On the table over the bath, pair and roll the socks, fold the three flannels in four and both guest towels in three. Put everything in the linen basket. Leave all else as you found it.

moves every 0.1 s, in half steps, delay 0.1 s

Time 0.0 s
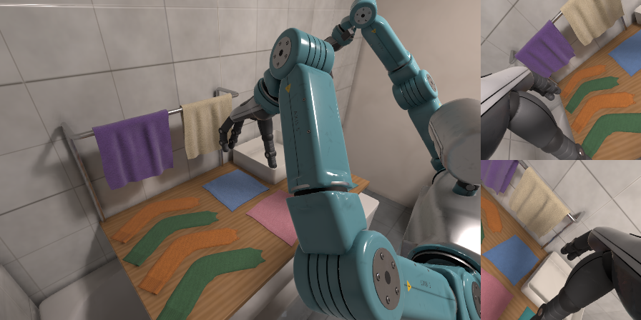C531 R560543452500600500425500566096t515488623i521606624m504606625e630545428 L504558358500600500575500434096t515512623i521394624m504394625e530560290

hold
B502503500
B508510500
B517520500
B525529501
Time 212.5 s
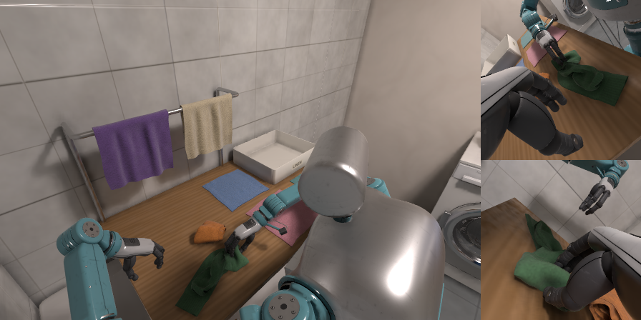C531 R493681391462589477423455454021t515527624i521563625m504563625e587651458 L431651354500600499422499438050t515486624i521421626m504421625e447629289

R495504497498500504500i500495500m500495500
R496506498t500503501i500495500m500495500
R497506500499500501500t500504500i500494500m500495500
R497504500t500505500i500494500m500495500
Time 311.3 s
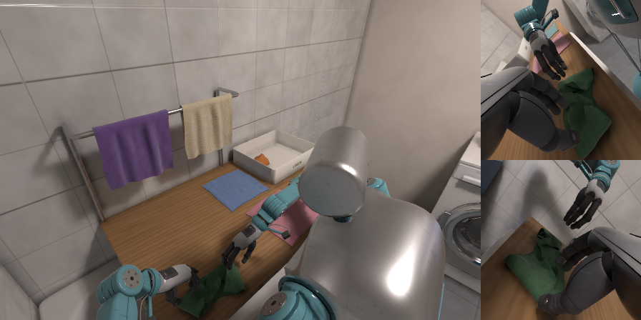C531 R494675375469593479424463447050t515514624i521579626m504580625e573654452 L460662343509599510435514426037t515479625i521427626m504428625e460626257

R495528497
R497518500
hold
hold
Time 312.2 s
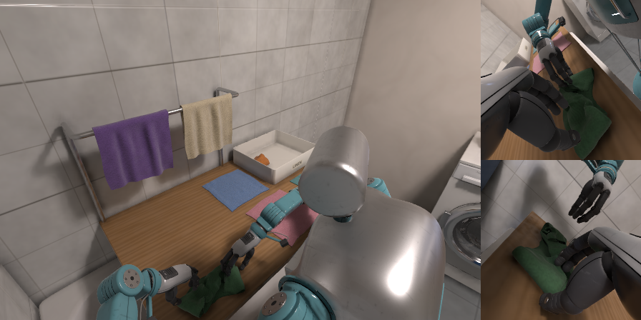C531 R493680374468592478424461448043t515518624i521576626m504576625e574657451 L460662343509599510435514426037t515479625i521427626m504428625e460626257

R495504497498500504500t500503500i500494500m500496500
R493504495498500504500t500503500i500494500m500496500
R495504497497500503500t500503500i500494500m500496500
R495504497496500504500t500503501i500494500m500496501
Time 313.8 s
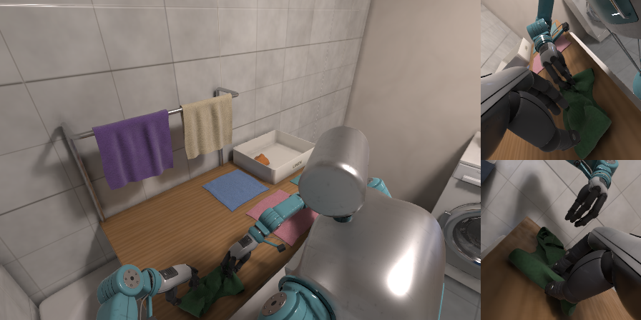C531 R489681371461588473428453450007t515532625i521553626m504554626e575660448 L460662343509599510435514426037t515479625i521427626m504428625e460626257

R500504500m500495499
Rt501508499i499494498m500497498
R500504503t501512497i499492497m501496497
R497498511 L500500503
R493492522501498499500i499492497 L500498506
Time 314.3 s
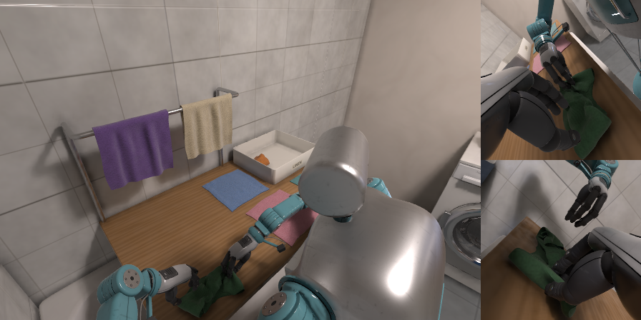C531 R489681372462588473428453450006t515532625i521552626m504553626e575660449 L460662343509599510435514426037t515479625i521427626m504428625e460626257

R489490536503496497500 L500498508
R486490545503494495500 L501498513
R486492553502494496500 L503498519499498501500
R487496557501496499500 L503500524499496501500
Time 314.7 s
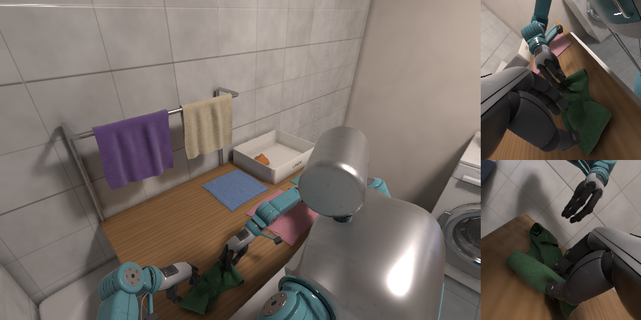C531 R487679380465590474428456446005t514532625i521552626m504553626e575650455 L460662346509599510435513426037t515479625i521427626m504428625e459629259

R491500559501498499500e511448528 L507502529499496501500
R495500558501498499500e511450525 L508502533497496503500
R501500558501496499500 L512500537497496503500
R510500556 L516502542497494503500
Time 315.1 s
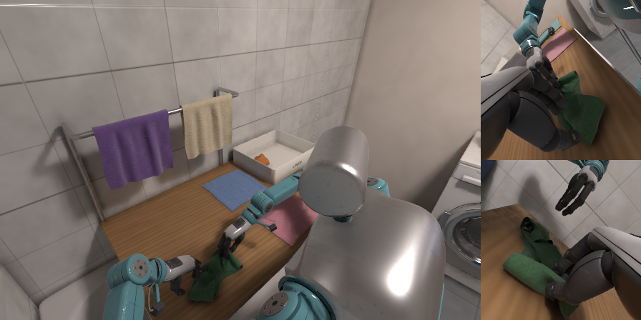C531 R485679392466590474429457444005t514532625i521552626m504553626e578640460 L461662352507599508437511423037t515479625i521427626m504428625e456633266

R518500553 L517502543
R527500551 L519502545497496503500
R530502551 L523502547497496503500
R531504550 L524502548497496503500
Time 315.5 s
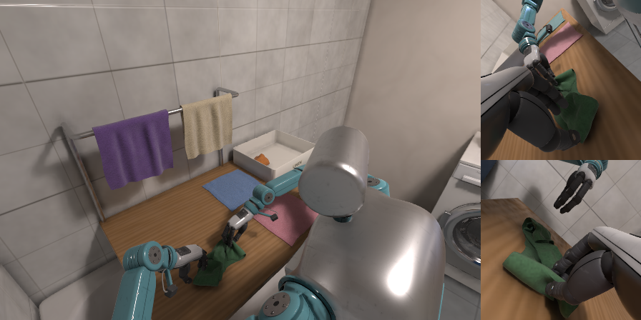C531 R490679404466590474429457444005t514532625i521552626m504553626e587637464 L465663362505600506439508421037t515479625i521427626m504428625e453637275

R534504547 L527504548497496503500
R534506544 L527504548497498503500
R532506541 L526502544497498503500
R528506537 L522502537
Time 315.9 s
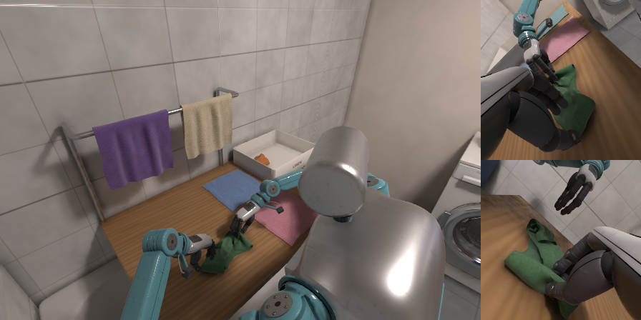C531 R497680414466590474429457444005t514532625i521552626m504553626e597638464 L471663372503600504441505420037t515479625i521427626m504428625e450640287

R521502527 L517502528500498503500
R515502516 L512502519
R508502509 L507500510
hold
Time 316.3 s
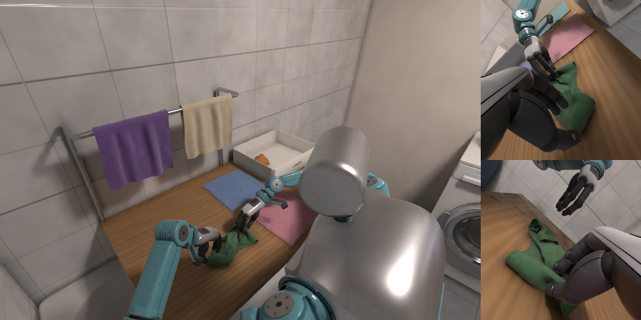C531 R501680419466590473429457444005t514532625i521552626m504553626e602639464 L474664377502600503442503419037t515479625i521427626m504428625e450641292

hold
L500500500
Lt500502500i500498500m500498500
L505500503497498500500t500507500i500492500m500492500
L509500508496494501500t501513500i500487500m500487500
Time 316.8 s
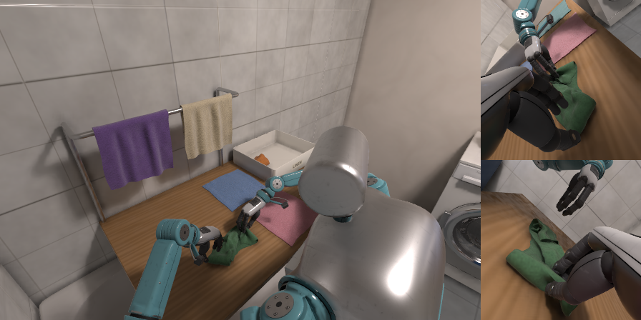C531 R501680419467590474429457444005t514532625i521552626m504553626e602639464 L474664377502600503442503419039t515480625i521426626m504426625e450641292

L513500512497492503500t501516500i500484500m500484500
L519502515497490503500t500518500i500483500m500483500
L520502517494490503500t500517500i500485500m500484500
L522502518494488503500i500490499
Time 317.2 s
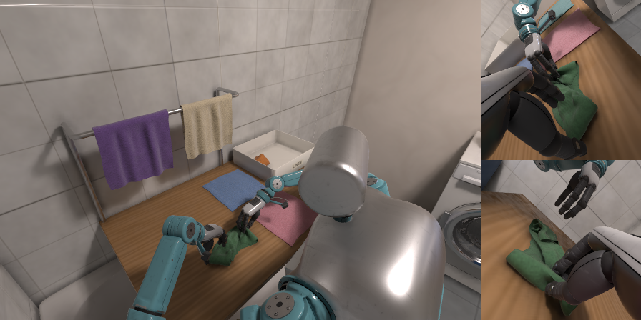C531 R501680419467590474429457444005t514532625i521552626m504553626e602639464 L478664380500600500447500415080t515500625i521405626m504406626e449641297

L520502520494488503500
L519504518493488504500
L517506519491486505500
L520506520491484505500
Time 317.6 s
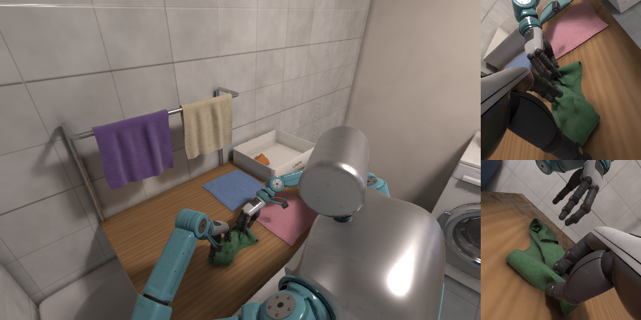C531 R501680419467590474429457444005t514532625i521552626m504553626e602639464 L482665384498600494455494411093t515508624i521402627m504399625e449641304

L519508521493482504500
L517510519493482504500e501492534
L513514518494488503500
L510516518497494503500
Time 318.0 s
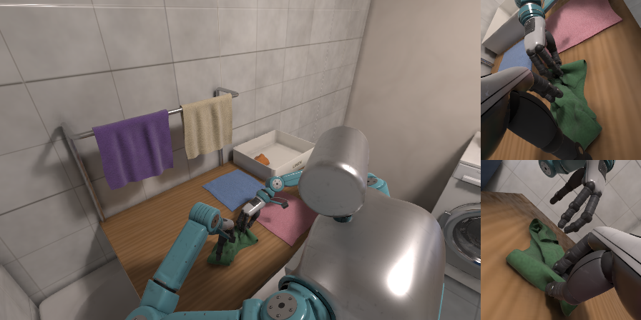C531 R501680419467590474429457444005t514532625i521552626m504553626e602639464 L486666388496599488467487406093t515508624i521402627m504399625e450640311

L506520513
L504524510
L501526507
L501526504
